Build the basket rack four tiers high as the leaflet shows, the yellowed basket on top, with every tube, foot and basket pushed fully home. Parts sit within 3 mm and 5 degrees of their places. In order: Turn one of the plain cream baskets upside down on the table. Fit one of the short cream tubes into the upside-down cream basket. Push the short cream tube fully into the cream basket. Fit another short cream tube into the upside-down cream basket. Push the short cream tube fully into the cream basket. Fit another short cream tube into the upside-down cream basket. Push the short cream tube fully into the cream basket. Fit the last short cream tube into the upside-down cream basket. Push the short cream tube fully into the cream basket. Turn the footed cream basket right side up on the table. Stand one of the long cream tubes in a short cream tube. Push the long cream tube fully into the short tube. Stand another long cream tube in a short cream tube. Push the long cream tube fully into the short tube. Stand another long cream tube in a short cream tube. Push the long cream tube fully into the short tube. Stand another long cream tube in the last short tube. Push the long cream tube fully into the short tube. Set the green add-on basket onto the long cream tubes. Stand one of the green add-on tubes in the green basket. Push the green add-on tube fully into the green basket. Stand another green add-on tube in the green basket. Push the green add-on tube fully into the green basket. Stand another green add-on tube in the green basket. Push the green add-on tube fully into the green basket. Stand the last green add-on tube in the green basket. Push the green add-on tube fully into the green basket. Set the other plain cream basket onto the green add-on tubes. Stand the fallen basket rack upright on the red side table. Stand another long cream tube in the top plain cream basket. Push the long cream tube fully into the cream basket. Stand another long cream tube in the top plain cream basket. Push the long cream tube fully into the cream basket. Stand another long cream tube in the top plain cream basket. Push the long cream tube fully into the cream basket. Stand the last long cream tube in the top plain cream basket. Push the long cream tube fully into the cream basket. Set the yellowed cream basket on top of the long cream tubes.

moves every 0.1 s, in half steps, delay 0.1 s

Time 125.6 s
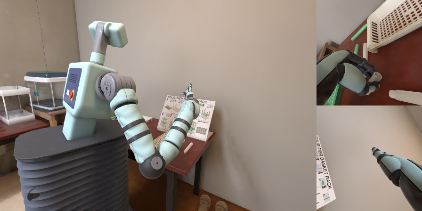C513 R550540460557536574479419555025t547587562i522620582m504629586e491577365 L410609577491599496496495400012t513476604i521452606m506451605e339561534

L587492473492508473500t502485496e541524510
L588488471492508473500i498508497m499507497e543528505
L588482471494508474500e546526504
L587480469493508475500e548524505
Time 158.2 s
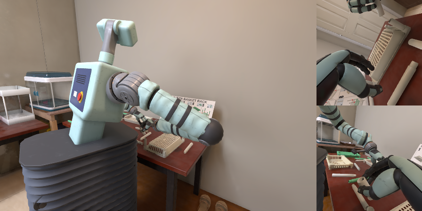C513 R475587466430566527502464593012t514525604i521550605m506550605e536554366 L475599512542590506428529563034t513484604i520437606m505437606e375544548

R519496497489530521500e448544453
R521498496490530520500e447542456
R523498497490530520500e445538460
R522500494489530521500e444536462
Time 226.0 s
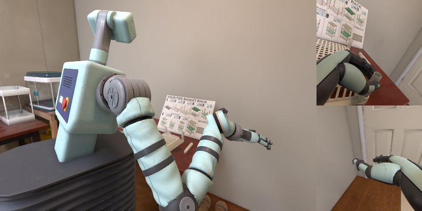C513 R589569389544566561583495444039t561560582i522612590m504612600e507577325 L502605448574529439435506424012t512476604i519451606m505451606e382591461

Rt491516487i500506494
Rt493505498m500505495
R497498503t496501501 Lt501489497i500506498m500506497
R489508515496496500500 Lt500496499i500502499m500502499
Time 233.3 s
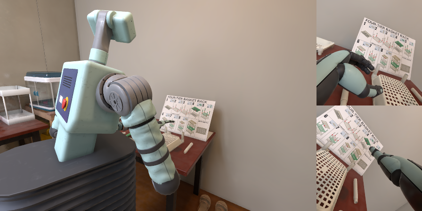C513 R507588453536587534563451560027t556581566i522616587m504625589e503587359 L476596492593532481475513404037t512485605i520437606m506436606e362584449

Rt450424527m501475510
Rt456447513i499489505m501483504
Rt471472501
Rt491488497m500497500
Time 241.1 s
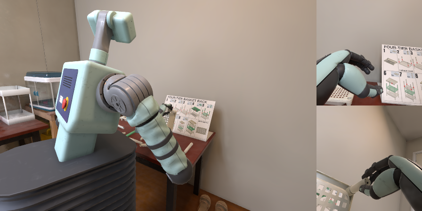C513 R513556458563524573535406501009t512528604i521550605m504549605e515582364 L463581532590542508486545412037t512485605i520437606m506436606e358578470

R461506453528500475500
R462508456527500477500
R467512460524500479500t503519493i497489496m501491496
R474512470519500484500
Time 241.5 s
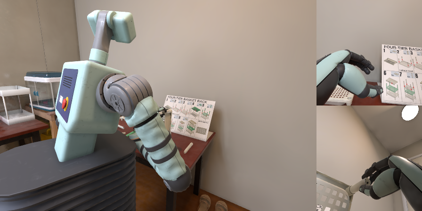C513 R504557449566498575518403481009t512528604i521550605m504549605e512583357 L463580532590542508486545412037t512485605i520437606m506436606e358578470

R482508480513500490500
R492502488507500494500
R496500494
hold
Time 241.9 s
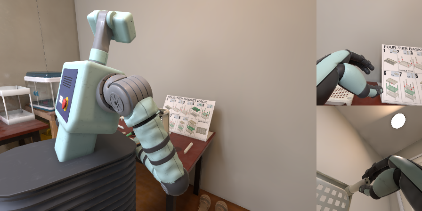C513 R501558445565487575512404474010t513528604i520550605m506549605e510584355 L463580532590542508486545412037t512485605i520437606m506436606e358578470

hold
hold
L505498493498506499500i500499500
L510498487494514500500
L517500481489524500500
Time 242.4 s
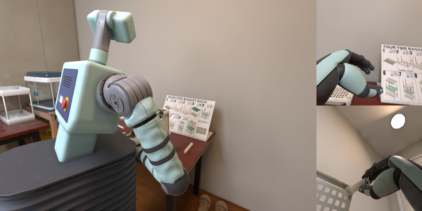C513 R501558445565487575512404474010t513528604i520550605m506549605e510584355 L464581532591542506485545412037t512485605i520436606m506436606e357578471

L521502476487530501500
L521502474486532503500
L521502474486534503500
L521502474485534500500
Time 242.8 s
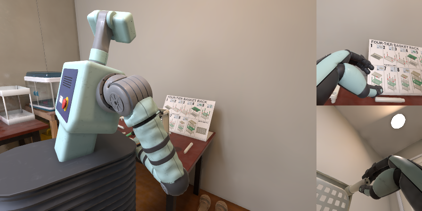C513 R501558445565487575512404474010t513528604i520550605m506549605e510584355 L468582526589542483466537413037t512485605i520436606m506436606e354568486

L522502472485532500500
L522502472484532502500
L522502472486534503500
L523502475487534501500
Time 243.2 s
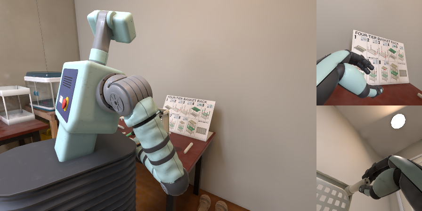C513 R501558445565487575512404474010t513528604i520550605m506549605e510584355 L473583520582539457445527420037t512485605i520436606m506436606e357555502

L523504475487532501500e551458556
L524504473486532503500e554466546
Re507496505 L524502473486534503500e559472542
L522502472486534503500e561480536
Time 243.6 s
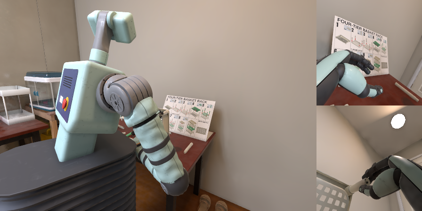C513 R501558445565487575512404474010t513528604i520550605m506549605e510584355 L478584514568533434427518434037t512485605i520436606m506436606e367545514

L525504471486532503500t500501500e561490530
L525502471487532501500
L525502471487532501500
Rt504520492 L525502471486532503500
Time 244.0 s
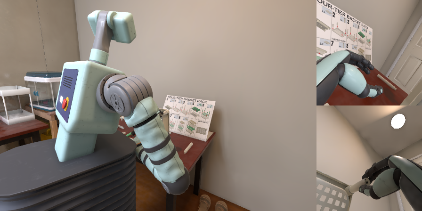C513 R501558445565487575512404474010t513528604i520550605m506549605e511584355 L484586507546524414411511455038t512486605i520436606m506436606e383543521

L525504471486534503500
L527504470487534501500
L527502470487532501500
L524502469486530503500
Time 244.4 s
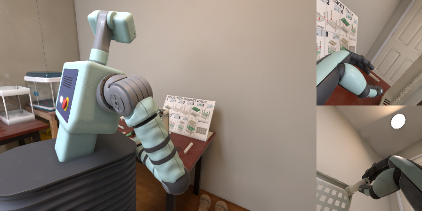C513 R501558445565487575512404474010t514528604i520550605m506549605e511584355 L488587501525515404403506475038t512486605i520436606m506436606e394546522

L522504468487530501500
L516504466489528500500
Rt501514495i499492497m499493497 L509502463491524501500
L496500462493516501500
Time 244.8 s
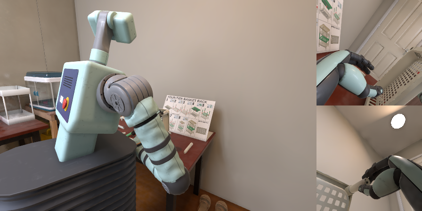C513 R501558445565487575512404474010t514528604i520550605m506549605e511584355 L492588493500504400400504500038t512486605i520436606m506436606e411550520

L484500461496508500500
L481498468498504499500
L487498479500502500500
L494496489
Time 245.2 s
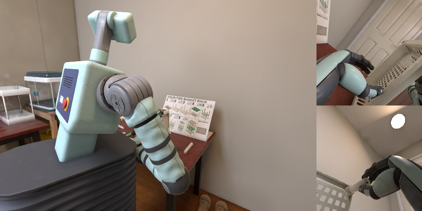C513 R501558445565487575512404474010t513527604i521550605m505549605e511584355 L490589487494501400400504506038t512486605i520436606m506436606e410551520

hold
hold
Rt502516495 L497498492500502500500
Ri498491497m499492497 L493498486501502498500
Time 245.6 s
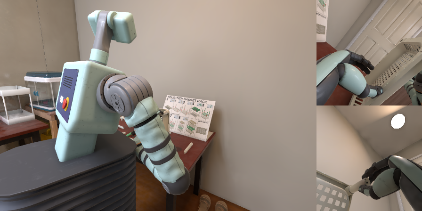C513 R501558445565487575512404474010t513528604i521550605m505549605e511584355 L489589485494501400400504506038t512486605i520436606m506436606e409551520

L486498481501502498500
Rt502517494 L483498478
L482498475
L481498477
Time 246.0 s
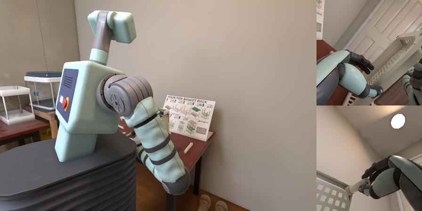C513 R501558445565487575512404474009t513528604i521550605m505549605e511584355 L486589481492501400400504508038t512486605i520436606m506436606e407551520

Rt501514495i498492497m500494497 L485498483
L491498490
L496496494
hold
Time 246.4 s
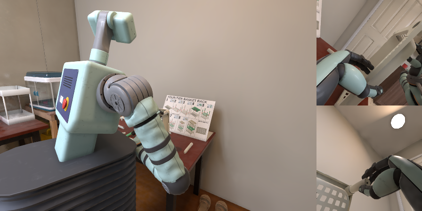C513 R501558445565487575512404474010t513527604i520550605m504549605e511584355 L483589478492501400400504508038t512486605i520436606m506436606e404551520

hold
Lt500497500i500504500m500504500
Lt500494500i500506500m500506500
Li500506500m500506500
Lt500495500i500506500m500507500
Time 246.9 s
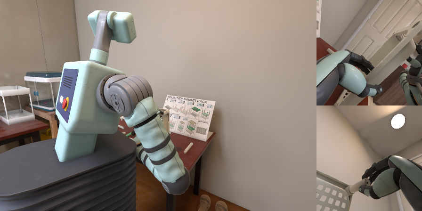C513 R501558445565487575512404474010t513527604i520550605m504549605e511584355 L483589478492501400400504508030t512483605i520440606m506440606e403551520

Lt500495500i500506500m500507500
Lt500495500i500507500m500507499
Lt500495500i500507500m500507499
Lt500495500i500507500m500506500
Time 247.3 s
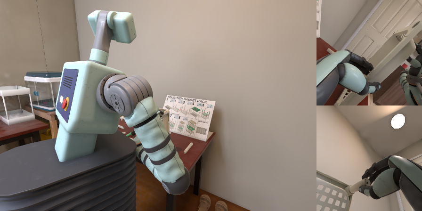C513 R501558445565487575512404474010t513527604i520550605m504549605e511584355 L483589478492501400400504508015t513477605i520449606m506450605e404551520

Lt500495500i500507500m500505500
Lt500494500i500507500m500506500
Lt500494500i500506499m500505500
Lt500494500
